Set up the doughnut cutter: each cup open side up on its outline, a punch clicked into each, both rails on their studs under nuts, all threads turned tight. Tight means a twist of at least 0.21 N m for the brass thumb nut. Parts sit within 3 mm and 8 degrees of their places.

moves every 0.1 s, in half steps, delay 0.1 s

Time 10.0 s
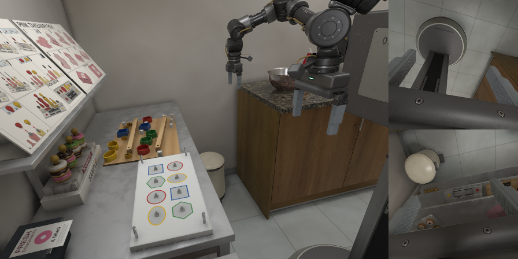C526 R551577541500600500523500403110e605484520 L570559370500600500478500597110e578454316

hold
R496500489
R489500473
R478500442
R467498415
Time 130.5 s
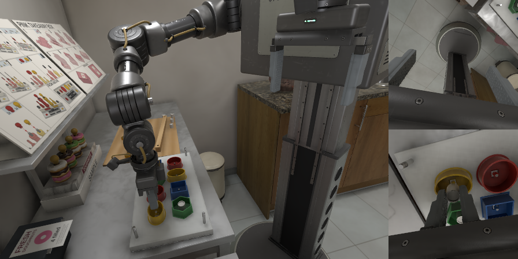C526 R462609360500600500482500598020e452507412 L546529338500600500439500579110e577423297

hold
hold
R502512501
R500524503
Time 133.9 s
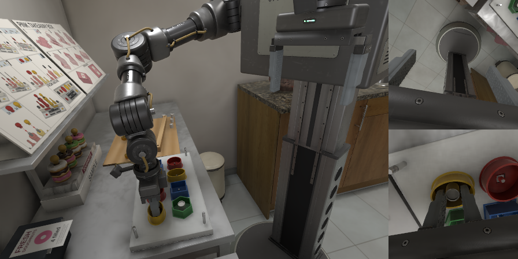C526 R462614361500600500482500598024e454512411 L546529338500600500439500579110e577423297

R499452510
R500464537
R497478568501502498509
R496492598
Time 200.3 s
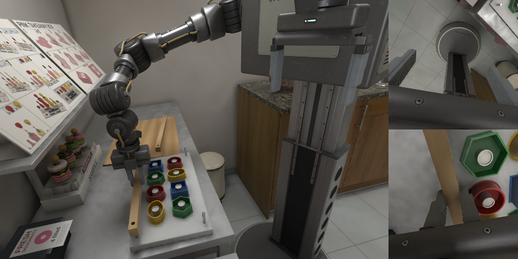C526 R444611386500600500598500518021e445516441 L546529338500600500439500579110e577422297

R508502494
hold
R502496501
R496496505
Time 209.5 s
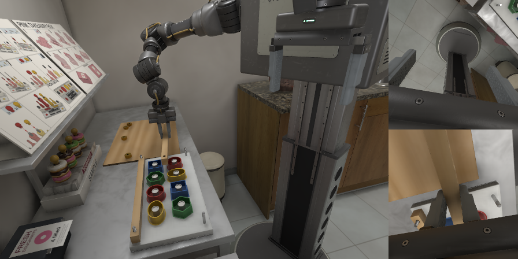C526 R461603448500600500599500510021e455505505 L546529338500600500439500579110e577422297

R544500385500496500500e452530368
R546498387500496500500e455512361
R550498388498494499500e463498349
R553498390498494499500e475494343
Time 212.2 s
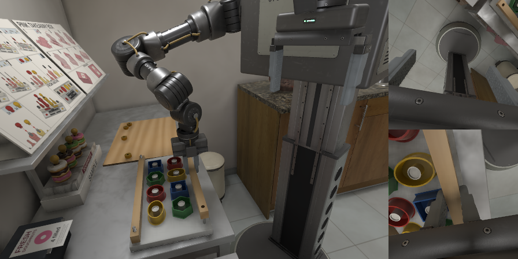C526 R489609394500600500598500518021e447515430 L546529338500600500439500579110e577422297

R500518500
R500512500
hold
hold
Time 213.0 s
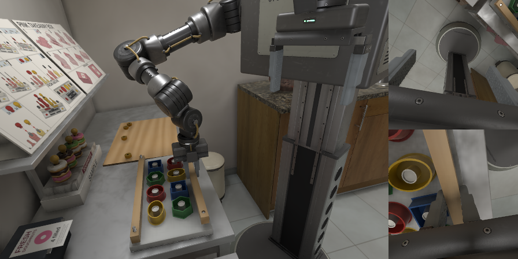C526 R489614394500600500598500518021e448518431 L546529338500600500439500579110e577422297

R500522500
hold
R500506500
hold
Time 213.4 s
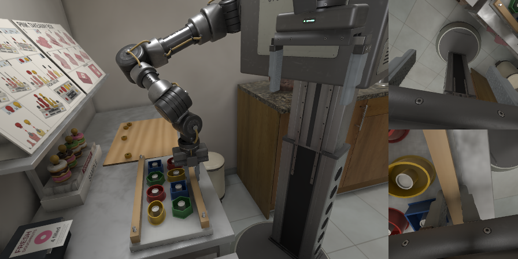C526 R489617394500600500598500518021e449521431 L546529338500600500439500579110e577422297

hold
R502500501500500500510
R500500500500500500505
hold
R500500500
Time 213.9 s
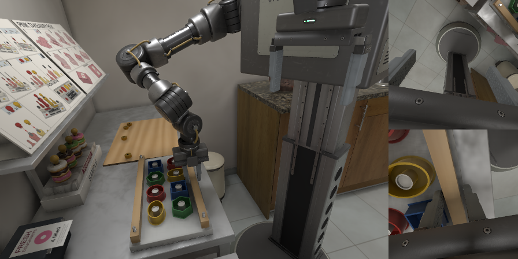C526 R489617394500600500598500518031e449521431 L546529338500600500439500579110e577422297

hold
hold
R500498500
R500490500
R500478500
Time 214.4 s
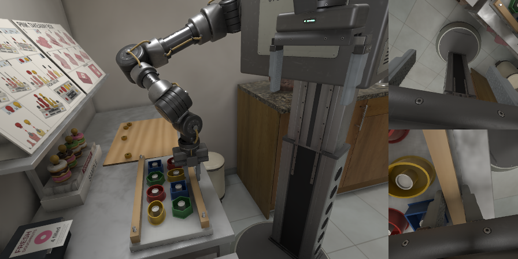C526 R489617394500600500598500518026e449521431 L546529338500600500439500579110e577422297

R500460500
R497450503
R485452518500492500500
R465464539503484500515
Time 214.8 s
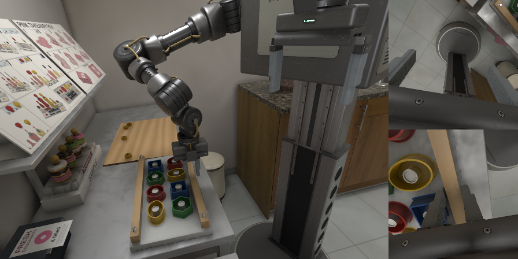C526 R489611394500600500598500518026e447517431 L546529338500600500439500579110e577422297

R442480563504474501500e475462573
R426492582506466502500
R418498591506462502500
R417500592506462502500
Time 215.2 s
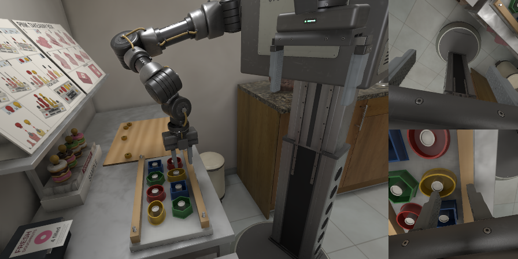C526 R479606404499600502595500533041e443510443 L546529338500600500439500579110e577422297

R414500593506462502500
R414500593505460504500e503472612
R416500591505460504500
R414500590505460504500
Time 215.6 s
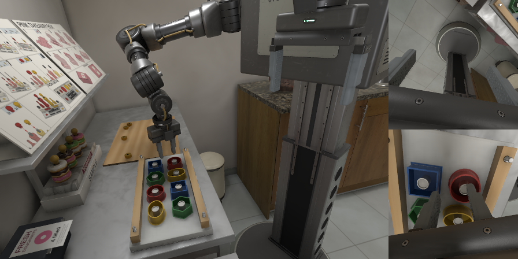C526 R463606422497600505583500555041e442506465 L546529338500600500439500579110e577422297

R415500588505462504500
R416500591505462504500
R417500590503462505500e526478584
R414498590503460505500
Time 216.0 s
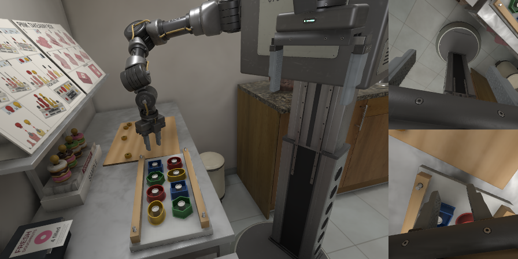C526 R447606439493600507567500575041e445502484 L546529338500600500439500579110e577422297

R414498590503460505500
R416498591503460505500
R415500588502460507500
R414500590502460507500
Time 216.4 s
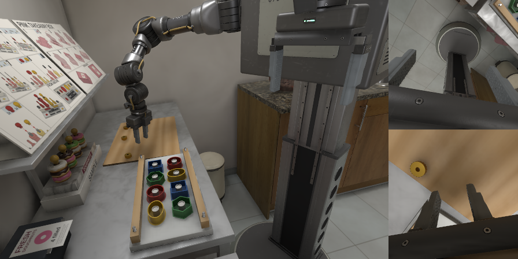C526 R430606457489599506545500589041e451499498 L546529338500600500439500579110e577422297

R414500590502460507500e523490541
R417498587502462507500e517490527
R414498587502460507500e516498524
R419502584500462506500e513512519
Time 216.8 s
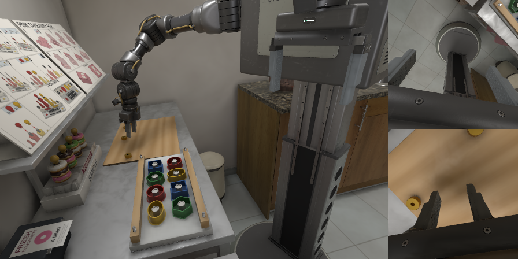C526 R414606474483599503521500598041e456497507 L546529338500600500439500579110e577422297

R429514576500466506500e505520507
R441524560500472506500e495518491
R463532537500482503500
R483532517
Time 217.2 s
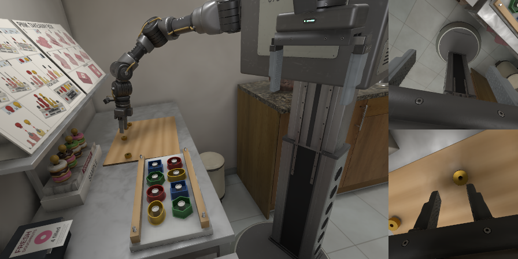C526 R400608488480598499499500600041e457499508 L546529338500600500439500579110e577422297

R496522505
hold
R500500500502500501500
hold
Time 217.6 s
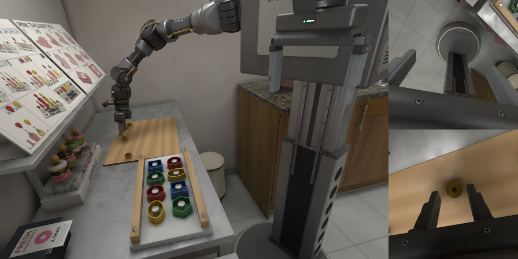C526 R397613491480598499495500600041e455502505 L545529338500600500439500579110e577422297

R501500498
hold
R501506498
R502516501
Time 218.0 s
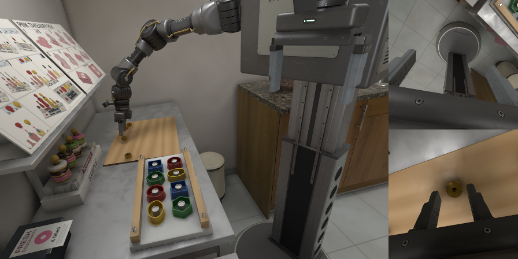C526 R398613491479598499495500600041e455502505 L546529338500600500439500579110e577422297

R502528501
R502534501
R501534498
R500528500
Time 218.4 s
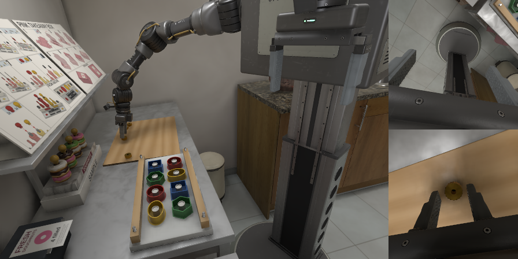C526 R398617491480598499495500600041e455505503 L546529338500600500439500579110e577422297

R501520498
hold
hold
hold
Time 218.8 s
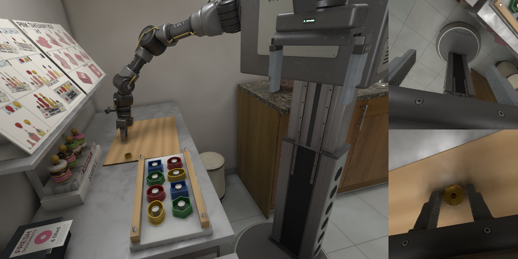C526 R398622491480598499495500600041e454507501 L546529338500600500439500579110e577422297

R500500500500500500481
hold
R500500500
hold
hold
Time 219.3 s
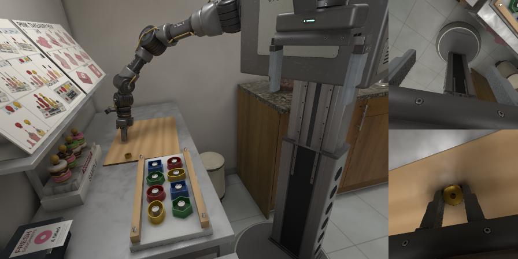C526 R398622491480598499495500600028e454507501 L546529338500600500439500579110e577422297

hold
R500492500
R500480500
R500462500
R500446500
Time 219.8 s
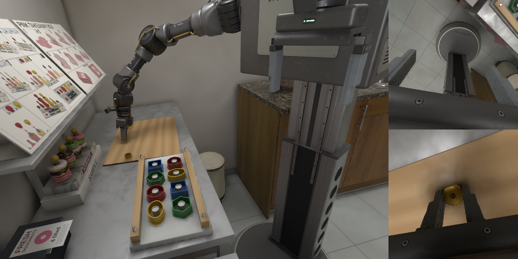C526 R398620491479598499495500600028e454507502 L546529338500600500439500579110e577422297

R505434497499498502500
R516432490500494500500
R539446475500484500500
R566466456500472500500
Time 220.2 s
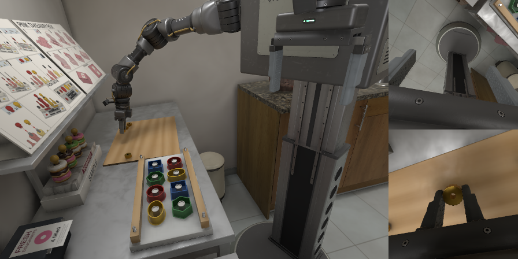C526 R399609490479598499494500600028e457500509 L546529338500600500439500579110e577422297

R590484442500464500500
R602494434498460499500
R605498431498458499500
R606500430498456499500
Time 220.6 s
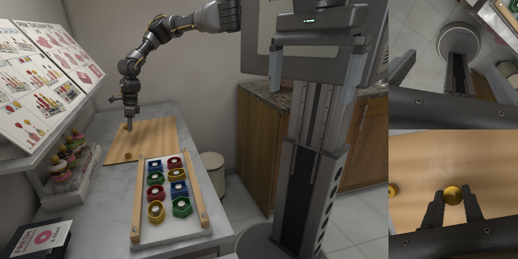C526 R414604480479598495473500596028e463497517 L546529338500600500439500579110e577422297

R606502430501456498500
R606502430501456498500
R606500430498458499500e494502492
R606500433498458499500e487502484
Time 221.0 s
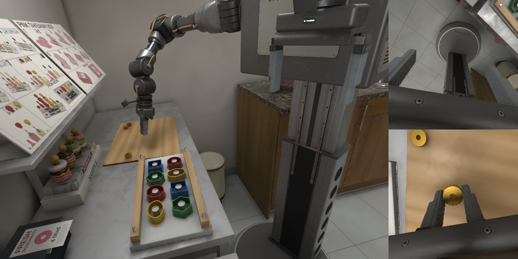C526 R434604467482598489446499584028e465497519 L546529338500600500439500579110e577422297

R608498431498456499500e484508481
R608500431500456500500e478518471
R608500431500458500500
R608500431500458500500
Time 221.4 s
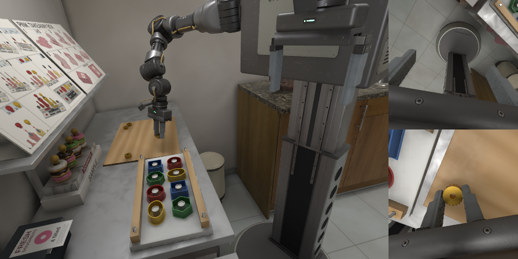C526 R455604454486598484424500565028e462498515 L546529338500600500439500579110e577422297

R601500436500460497500
R593502442500462497500
R573506454498470499500
R550510469500480500500
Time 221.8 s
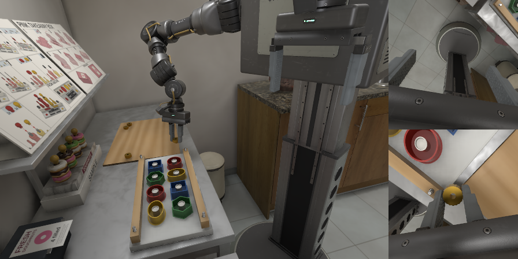C526 R474605442491598481410500543028e455504504 L546529338500600500439500579110e577422297

R528510482500490500500
R512504492500496500500
hold
hold
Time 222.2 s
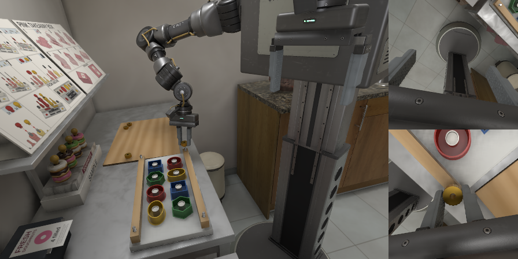C526 R481606437493598481406500534028e452508497 L546529338500600500439500579110e577422297

R500500500
R500502500
R500508500
R500512500
R502516501
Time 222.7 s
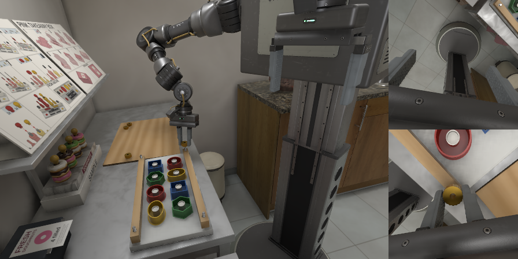C526 R481607437493598480406500534028e452509497 L546529338500600500439500579110e577422297

R502514501
R502514501
R500512500e498504496
R500508500
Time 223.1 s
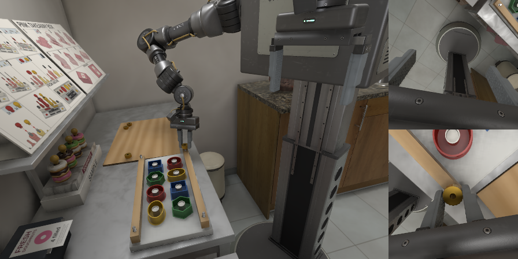C526 R481610437493598480406500534028e453511497 L546529338500600500439500579110e577422297

hold
hold
R500500500500500500510
R500500500500500500508
hold
